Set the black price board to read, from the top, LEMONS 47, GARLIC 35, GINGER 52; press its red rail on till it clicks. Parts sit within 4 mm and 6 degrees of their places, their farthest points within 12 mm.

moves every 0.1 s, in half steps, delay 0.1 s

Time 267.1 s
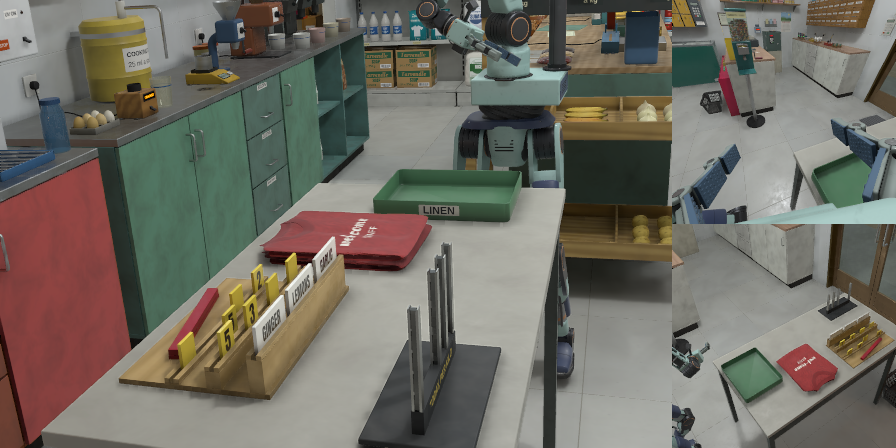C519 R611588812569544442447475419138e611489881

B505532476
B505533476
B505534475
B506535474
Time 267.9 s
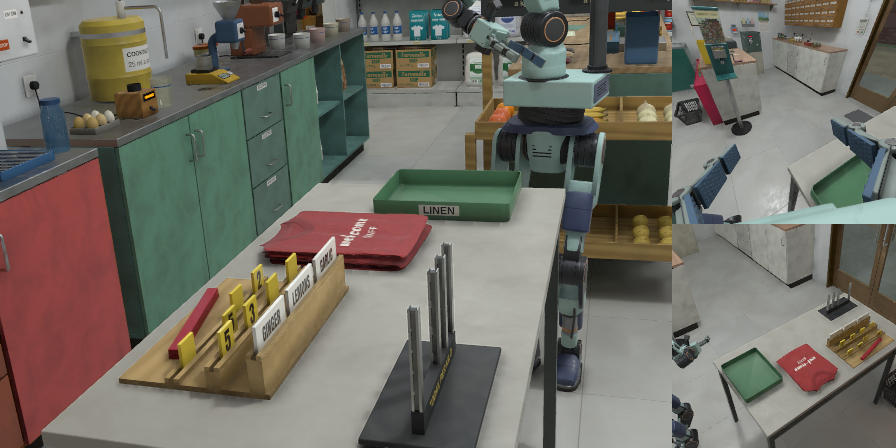C519 R623588799559544432435475428138e634489867

B507538472
B507539471
B507539471
B506540470
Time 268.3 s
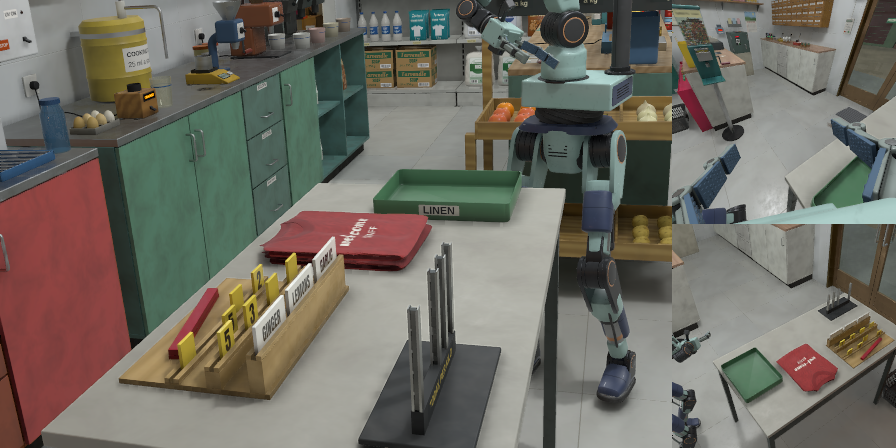C519 R629588791553544427429475434138e645489858

B506540470
B507540470
B507541470
B507540471
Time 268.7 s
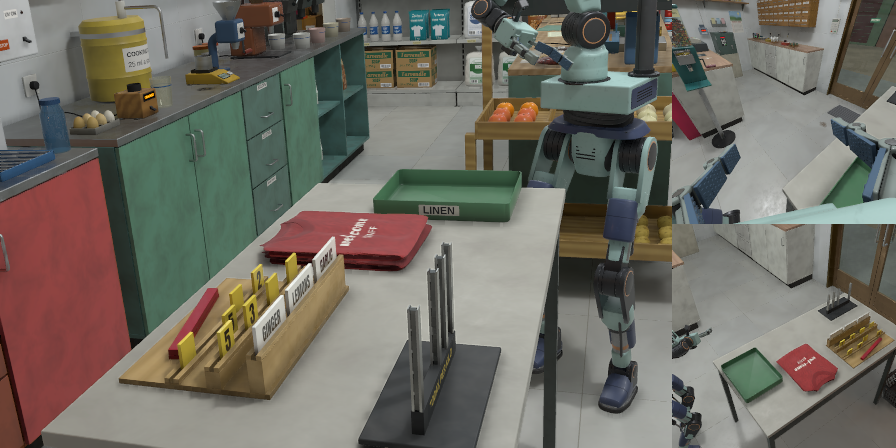C519 R634588782546544423423475441138e657489847

B507540470
B507541470
B507541470
B507541470
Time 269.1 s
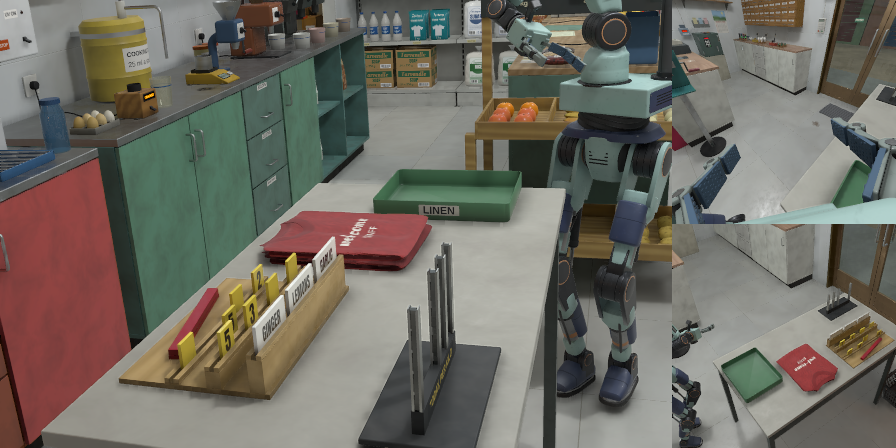C519 R638588773538544419418475448138e667489835

B507540470
B507540470
B506540470
B506540470
